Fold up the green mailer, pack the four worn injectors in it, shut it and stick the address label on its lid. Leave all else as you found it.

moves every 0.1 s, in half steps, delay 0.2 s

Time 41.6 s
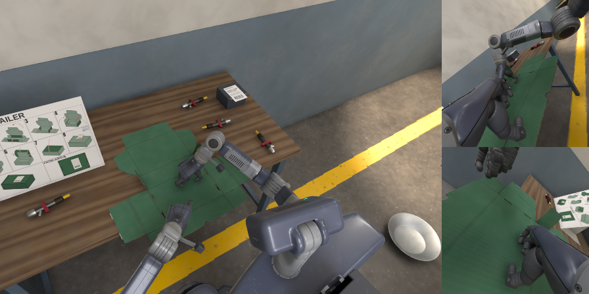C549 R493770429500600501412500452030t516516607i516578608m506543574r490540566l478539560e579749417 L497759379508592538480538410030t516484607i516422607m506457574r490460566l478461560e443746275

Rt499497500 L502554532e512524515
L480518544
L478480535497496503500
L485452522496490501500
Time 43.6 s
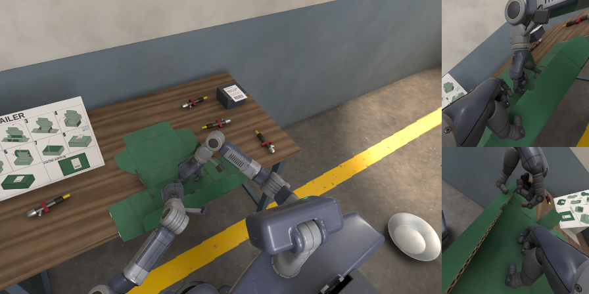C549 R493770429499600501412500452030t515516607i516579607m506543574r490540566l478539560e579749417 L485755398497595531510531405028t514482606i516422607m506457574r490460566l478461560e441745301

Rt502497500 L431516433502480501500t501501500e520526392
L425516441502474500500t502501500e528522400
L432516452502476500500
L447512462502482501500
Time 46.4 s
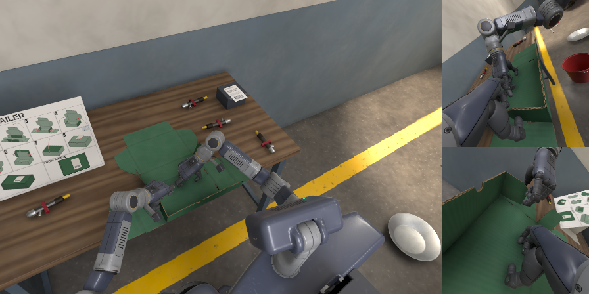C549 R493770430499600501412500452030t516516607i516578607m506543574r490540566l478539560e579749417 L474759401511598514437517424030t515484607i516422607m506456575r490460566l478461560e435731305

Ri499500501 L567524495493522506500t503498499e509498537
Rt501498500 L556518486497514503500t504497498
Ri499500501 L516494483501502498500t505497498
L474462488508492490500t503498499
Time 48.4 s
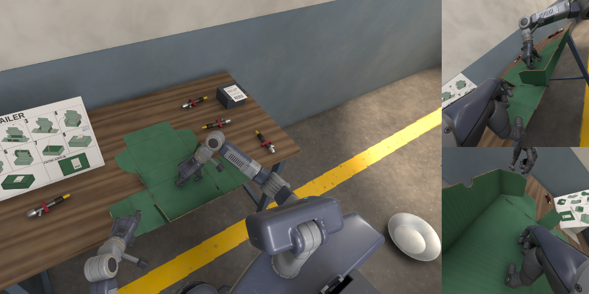C549 R493770430499600501412500452030t516516607i516578607m506543574r490540566l478539560e579749417 L450758367505591541489541410030t516484607i516422607m506457574r490460566l478461560e459753253

L500502502500500500500
L500500502
hold
Ri499502501 L500504500
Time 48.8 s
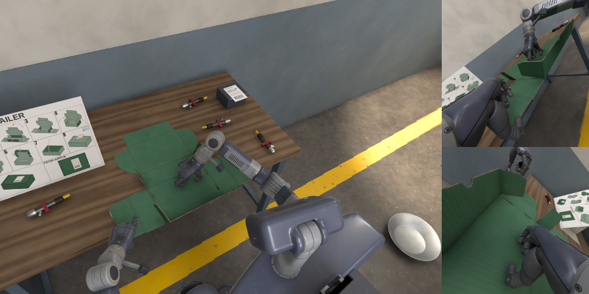C549 R493770430500600501412500452030t516516607i516578607m506543574r490540566l478539560e579749417 L449760366504591541491541409030t516484607i516422607m506457574r490460566l478461560e460753252

L499530504498498500500
L494554510498496500500
L486552524500496500500e506518515
Rt500498500 L477536537e484506527
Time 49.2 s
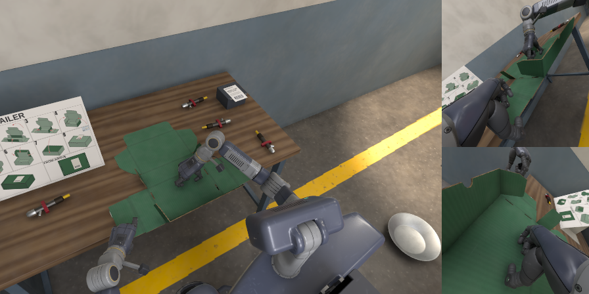C549 R493770430499600501412500452030t516516607i516578607m506543574r490540566l478539560e579749417 L448765366504592540492540409030t516484607i516422607m506457574r490460566l478461560e463756253

L476508543e466494536
L480478542500506502500e454480539
L495444530500518502500e445464535
L513416519500528500500e442452531
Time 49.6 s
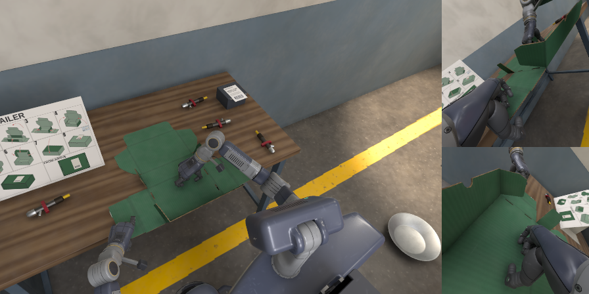C549 R493770430499600501412500452030t516516607i516578607m506543574r490540566l478539560e579749417 L444770374504592540493540409030t516484607i516422607m506457574r490460566l478461560e456755260

L528410520502532500500e444448539
L539414525502536500500t500499499e448448546
L551422530500538500500
L561428536500536500500
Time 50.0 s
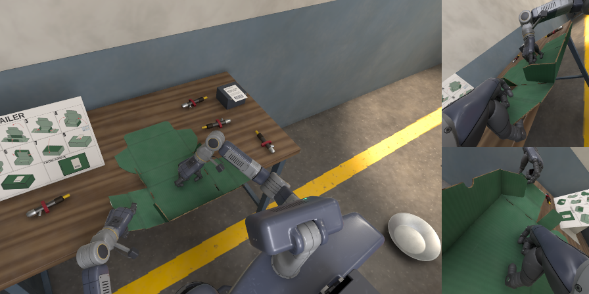C549 R493770430499600501412500452030t516516607i516578607m506543574r490540566l478539560e579749417 L447753379512591539474541413031t516485608i516422607m506457574r490460566l478461560e444744269

Rt501498500 L572440539500532500500
L581454543500530500500t499499499e475466571
L587472548500522498500e482472567
L585490550500514498500e490482565
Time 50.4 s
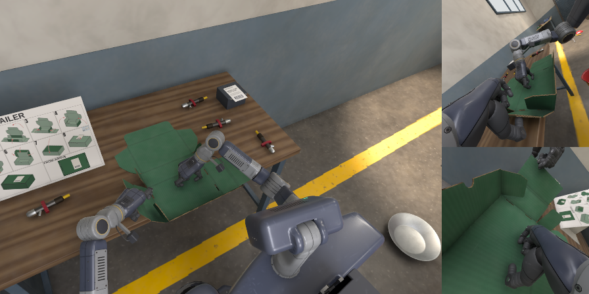C549 R493770430499600501412500452030t516516607i516578607m506543574r490540566l478539560e579749417 L461738387521591535451541423030t516485607i516422607m506457574r490460566l478461560e436735284

L576506546e498492554
Rt502497501 L559512538500502498500r500501501e500496541
L530492521496500501500t502496498
L503468505495498503500
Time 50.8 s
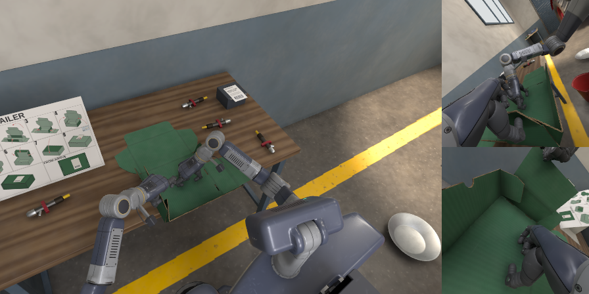C549 R493770430499600501412500452030t516516607i516578607m506543574r490540566l478539560e579749417 L479735397524592532443540428031t515486608i516422607m506456574r490459566l478461560e434731296

L493452498495498503500
L493452496493498504500
L493476506491492504500
R505516497 L494506518489484505500t500502500
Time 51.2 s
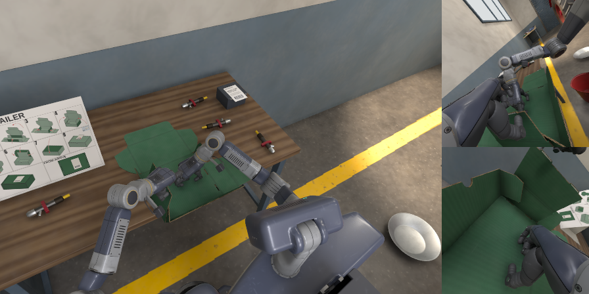C549 R493770430499600501412500452030t516516607i516578607m506543574r490540566l478539560e579749417 L480728398521594528442535426028t516482606i516422607m506457574r490460567l478461560e432722300

R505490497 L494520526486480508500t500502501e499460519
R505458497 L496526532482476511500e498448523
R506418499499504502500t500500499i500499500 L496528532482474511500
R511402495499508502500t499502499e495460520 L497532530482474511500
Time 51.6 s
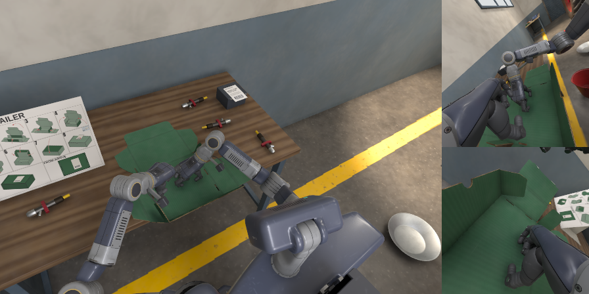C549 R493768430500600500412500452033t517514608i516579608m506543574r490540566l478539560e578747418 L478729402514597520450524417029t516483607i516422607m506457574r490460567l478461560e432713304

R524420490501520504500i500499499e517474510 L500546531482474511500
R536454489501530506500i500499499 L502568532484476508500
R541478490500534506500 L508582531487480505500
R539488492500536506500 L508588525489484505500
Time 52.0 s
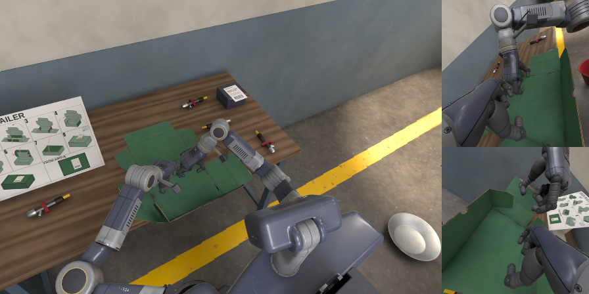C549 R497750428498600501407498462030t516516607i516578608m506543574r490540566l478539560e582744421 L477739409503600507467508406029t516484607i516422607m506457574r490460567l478461560e434706313

R539490492500536506500 L508590514493490504500
R541490491500536506500 L504588507497494503500e505532513
R541490491500536506500 L502574501
R540490494500536506500 L502554500
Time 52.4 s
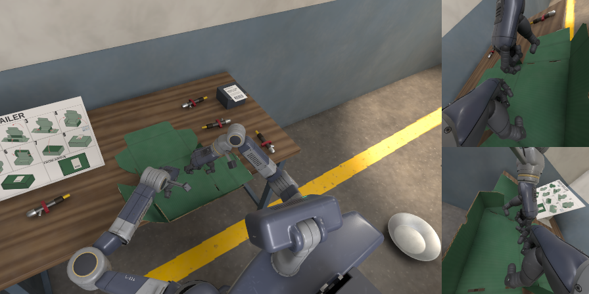C549 R505747427493600502401493489030t516516607i516578607m506543574r490540566l478539560e590751417 L478759414500600500477500403029t516484607i516422607m506457574r490460567l478461560e436712319

R540490496502536508500 L502536500502500500500
R541490498502534508500e530516480 L501526498
R541490498500534506500 L501514498
R541490500500536506500 Lt500501500
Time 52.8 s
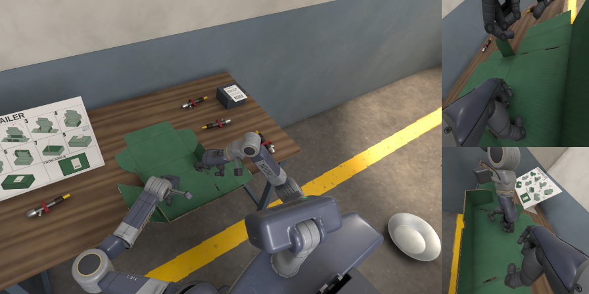C549 R514745426487599505402487517030t516516607i516578607m506543574r490540566l478539560e597756413 L478770414500600500478500403029t516484607i516422607m506457574r490460567l478461560e436717319

R542492502500536506500 L500512498
R544490503501534506500
R553492497501534504500
R565498487499534504500 Lt500502501i500500501
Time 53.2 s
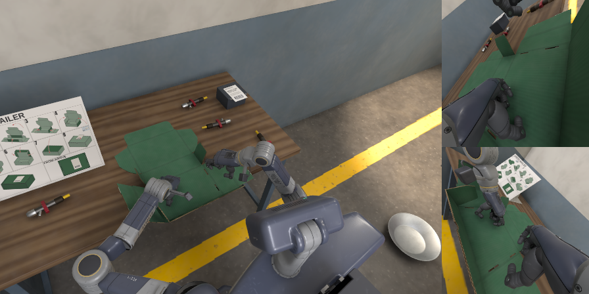C549 R523743426484598509412481543030t516516607i516578607m506543574r490540566l478539560e602759409 L478770414500600500478500402029t516483607i516422607m506457574r490460567l478461560e436717319

R576508474500530502500
R580524465500524502500e545536441
R554548476502514501500e538556408
R522568490505506503500e505574369
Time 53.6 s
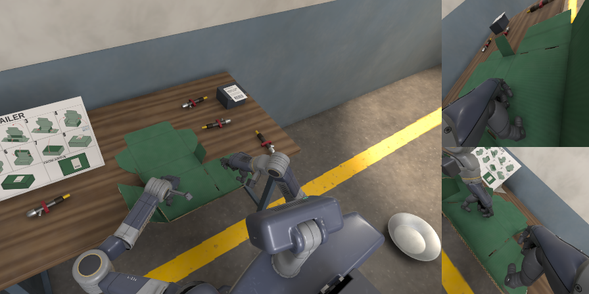C549 R539743423483598514425478563030t516516607i516578607m506543574r490540566l478539560e609766399 L478770414500600500478500402029t516484607i516423607m506457574r490460567l478461560e436717319

R502570501508502506500e471574346 Lt501502500
R489558515511500512500
R487538520512498513500 Li500499501
R493518512
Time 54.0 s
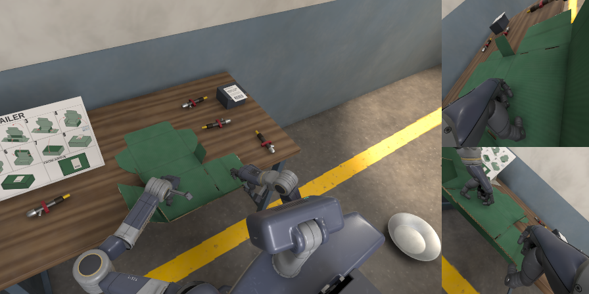C549 R543757422479596519430472565030t516516607i516578607m506543574r490540566l478539560e604781367 L479770414500600500478500402029t516484607i516423607m506457574r490460567l478461560e436717319

R499504502502500501500
R500500500
hold
Li499498501
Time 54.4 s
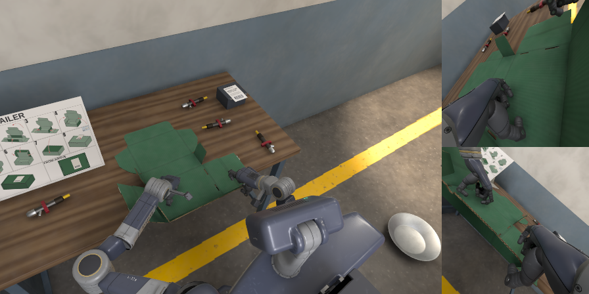C549 R542761424474594523431466564030t516516607i516578607m506543574r490540566l478539560e599783359 L478770414500600500478500403029t516484607i516423607m506457574r490460567l478461560e436717319

hold
Lt501502501
R500500498
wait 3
R488492509500494498500
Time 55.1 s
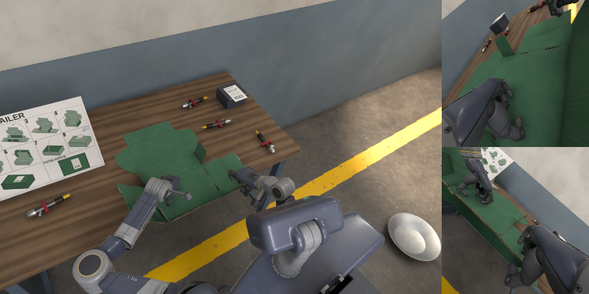C549 R541761424475594523431466564030t516516607i516578607m506543574r490540566l478539560e599783359 L478770414500600500478500403029t516484607i516423607m506457574r490460567l478461560e436717319

R476486521500484498500 Lt502503500
R474486525497474497500
R473486523497468495500 Li499497501
R470486520497464497500t499500500
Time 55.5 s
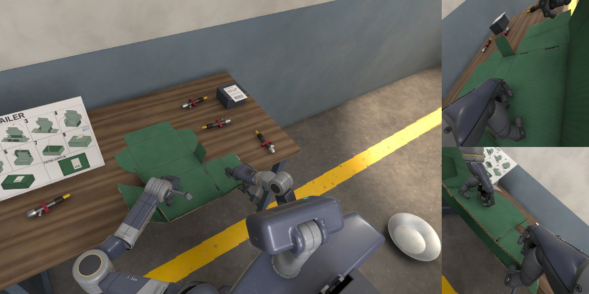C549 R537759428474595519423468556030t516516607i516578607m506543574r490540566l478539560e608779374 L478770414500600500478500403029t516484607i516423607m506457574r490460567l478461560e436717319

R469488514497464497500
R468492510497464495500
R467494507499464494500
R468494502499464496500
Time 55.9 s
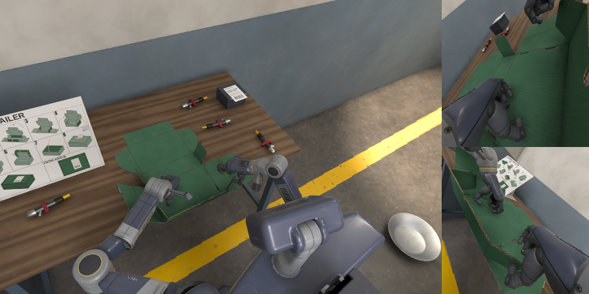C549 R530756431474596509410473533030t516515607i516578607m506543574r490540566l478539560e612770392 L478770414500600500478500403030t516484607i516422607m506457574r490460567l478461560e436717319

R467496498499464496500
R466500494499464494500t500501499e489468546
R466502488500464494500e486470541
R465506484500464494500e478474535
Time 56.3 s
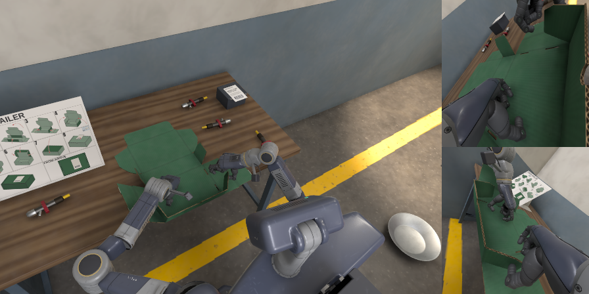C549 R523756430477597501403477507030t516516607i516578607m506543574r490540566l478539560e610763403 L478770414500600500478500403030t516484607i516422607m506457574r490460567l478461560e436717319

R462510479500464494500e471476532
R458514472502466493500e467478531
R456516466502468491500
R459518455501470489500
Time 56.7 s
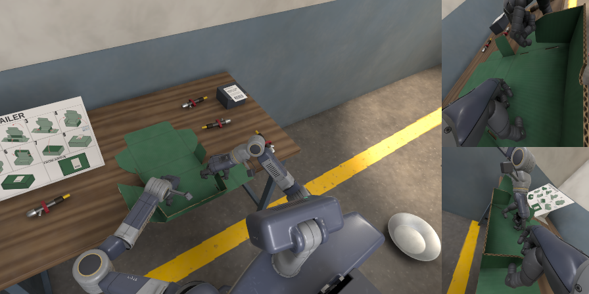C549 R515758426482598496404482479030t516516607i516578607m506544575r490540566l478539560e604757410 L478770414500600500478500403030t516484607i516422607m506457574r490460567l478461560e436717319

R463524444504472491500t501501500 Lt501502501
R474526439502478493500
R487522443501486496500t504503499 Li499498501
R506496482499498504500t503502499m500499499
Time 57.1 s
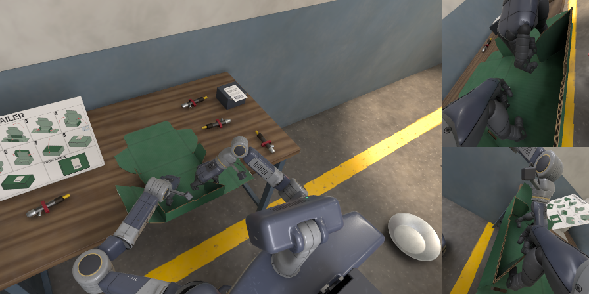C549 R507762415491600496410490459031t514515607i516578607m506544575r490540566l478539560e596754414 L478770414500600500478500403030t516484607i516422608m506457574r490460567l478461560e436717319

R520464522495508512500
R534440545492514517500
R544430551491518521500t501500500e537492499
R554430548491522523500t500499500 Li500499501
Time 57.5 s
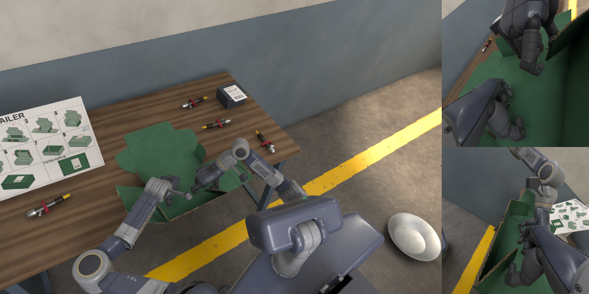C549 R511756417484599494409483462028t517517606i516578607m506543574r490540566l478539560e599755413 L478770414500600500478500403030t516484607i516422608m506457574r490460567l478461560e436717319

R559436543493524522500t499499500 Lt501503500
R564456533494528518500
R569480526497532513500t499499500
R571498519498534509500 Lt501502500
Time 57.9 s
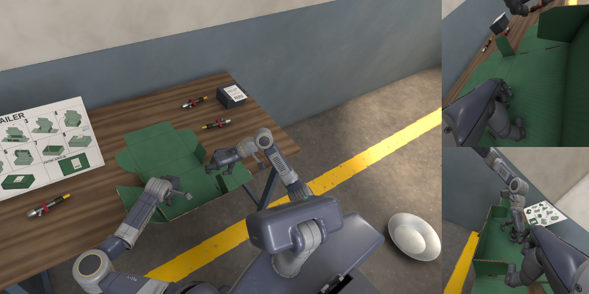C549 R523742426467594493408466481029t516517607i516578607m506543574r490540566l478539560e609757409 L478770414500600500478500403030t516484607i516422608m506457574r490460567l478461560e436717319

R570510515500534506500
R570522515499534504500e530540432
R569534513499534502500e521544422
R568552509500534502500e501552409
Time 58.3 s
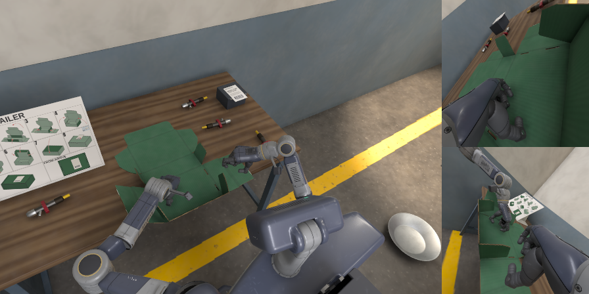C549 R539744431460592502409460506029t516516607i516578607m506543574r490540566l478539560e617766395 L478770414500600500478500403030t516484607i516422608m506457574r490460567l478461560e436717319

R565566504500532500500
R554562502500526498500 Li500499500
R540550502501520498500
R523530500501512498500
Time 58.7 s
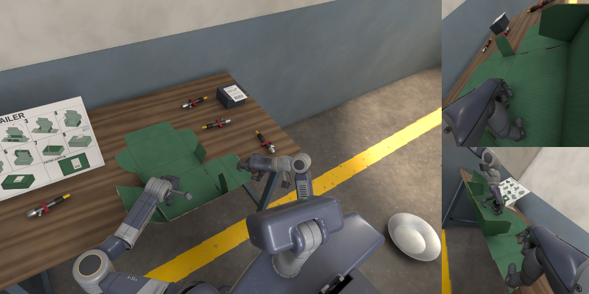C549 R553757433460591512413459528029t516516607i516578607m506543574r490540566l478539560e613777374 L478770414500600500478500403030t516484607i516422608m506457574r490460567l478461560e436717319

hold
hold
hold
R499530502500502500500
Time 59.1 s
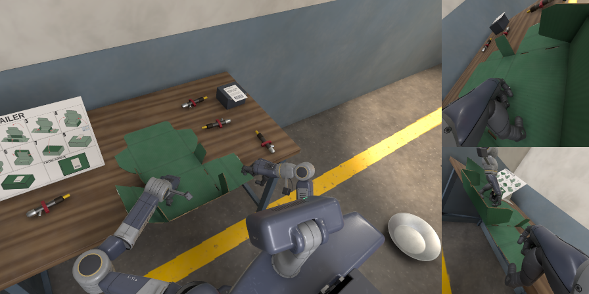C549 R556761433462591514414459532029t516516607i516578607m506543574r490540566l478539560e610780369 L478770414500600500478500403030t516484607i516422607m506457574r490460567l478461560e436717319

R496556509500504500500
R485554522500504500500
R476536535500504500500 Li500500501
R473506540500500500500
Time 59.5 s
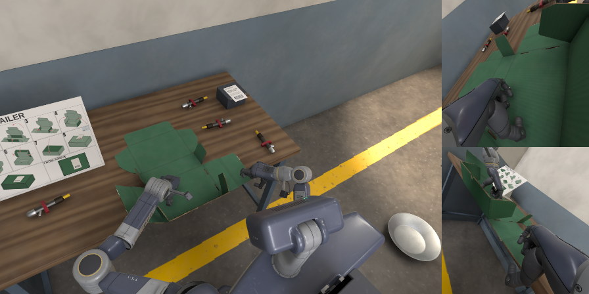C549 R555770436462591515415459534029t516516607i516578607m506543574r490540566l478539560e605782364 L478770414500600500478500403030t516484607i516422607m506457574r490460567l478461560e436717319

R472476536500494500500
R475442517500482500500 Li499500501
R479416497500472502500e552454590
R473412484500468502500
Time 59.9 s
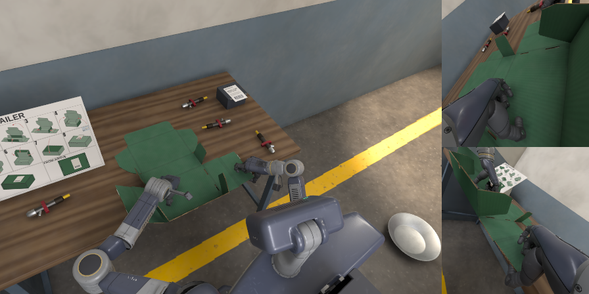C549 R549765443462592512413460529030t516516607i516578607m506543574r490540566l478539560e612777376 L478770414500600500478500402030t516484607i516422607m506457574r490460567l478461560e436717319

R463416477500464500500
R450422467500462500500
R442430459500464500500 Lt500502501
R432442453500468502500
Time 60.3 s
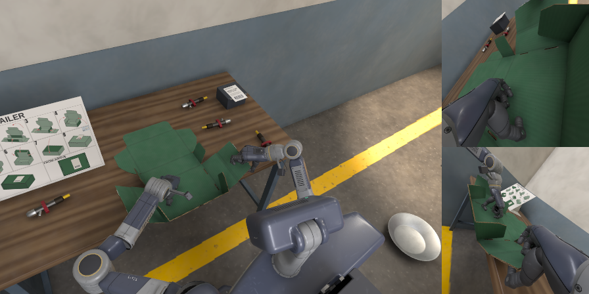C549 R541747438460591501409460505030t516516607i516578607m506543574r490540566l478539560e617765396 L478770415500600500478500402030t516484607i516422608m506457574r490460567l478461560e436717319

R425454449500472502500e472462553
R420472444500478500500
R418490445500486500500 Lt501502500
R423506452498494500500
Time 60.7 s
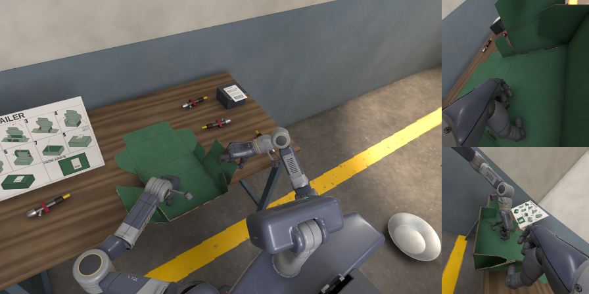C549 R525736426460591494410460484031t515515607i516578607m506543574r490541565l478539560e611756409 L479770414500600500478500402030t515484607i516422608m506457574r490460567l478461560e436717319

R439512462t501502499
R466492482498502499500t502504499 Li500501500
R493468498499502494500
R507450504500502494500e499450535
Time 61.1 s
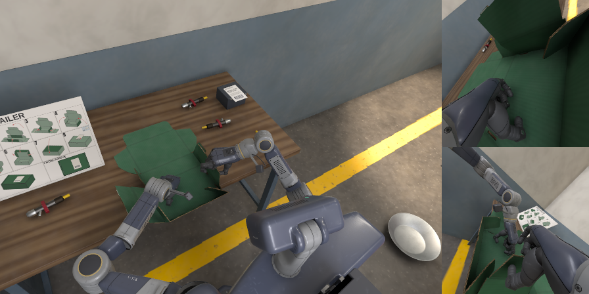C549 R512735418462592492410461481031t515515607i516578607m506544575r490540566l478539560e604754413 L478770415500600501478501403030t516484607i516422608m506457574r490460567l478461560e436717319

R508452508502500491500e499446535
R501476529508496492500e492458527
R494504547512490491500e489470519 L499510494
R490520567518486489500t500499500 L501494498500504500500
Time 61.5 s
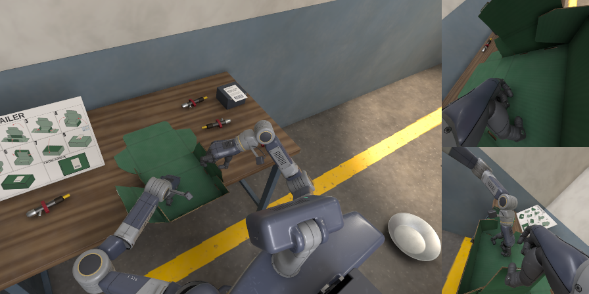C549 R514726422468594495408467479028t516517607i516578607m506543574r490540566l478539560e603744420 L478770414500600500478500403030t516484607i516422607m506457574r490460567l478461560e436717319

R488526580521482486500 L504478501500510500500t502502500
R487526584523482486500 L508474508502522500500t501500500
R486526582523482486500 L514486513500532500500t500499500i500499500
R482532581522486488500 L516496514500534500500t499499500e513510526
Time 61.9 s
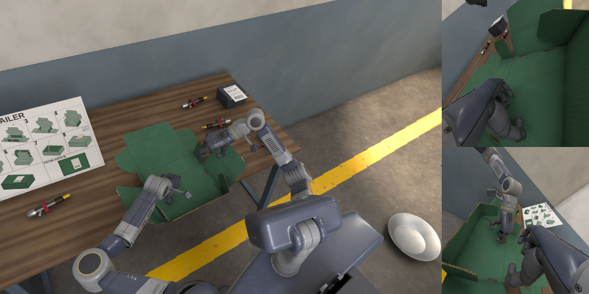C549 R511732440477597505409481463029t516517607i516578607m506543574r490540566l478539560e598736424 L479767415500600500469500405031t517485607i516423608m506457574r490460567l478461560e437716320

R479538580518488491500 L517498516500536500500e516512529
R476542574516490492500 L515498517500536500500e519516532
R472546569514494492500 L516500514500534500500e518512530
R474542558511498495500 L514498515500534500500e521508534
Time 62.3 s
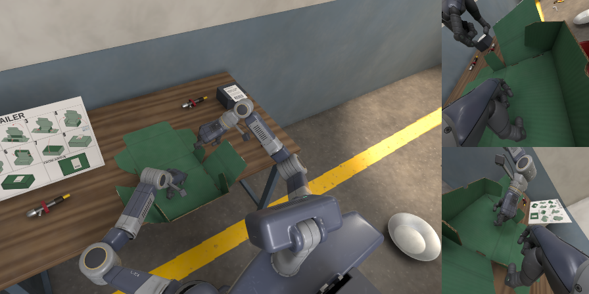C549 R507740458484597516412494452029t516517607i516578607m506543574r490540566l478539560e590729427 L483766420500600500445499417030t516485607i516422608m506457574r490460567l478461560e440719326

R480532544508498498500 L515498517502536500500e524508535
R490516523 L514500515502534500500
L514504513500528500500
L510514506500516500500
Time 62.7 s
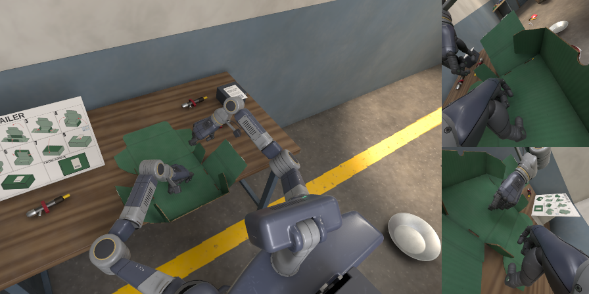C549 R502748469486597521413499450029t516517607i516578607m506543574r490540566l478539560e584727428 L486767423500600500425500434030t516485607i516422608m506457574r490460567l478461560e445720334

L502526501500506500500
L500528498
L500524498
L500524498
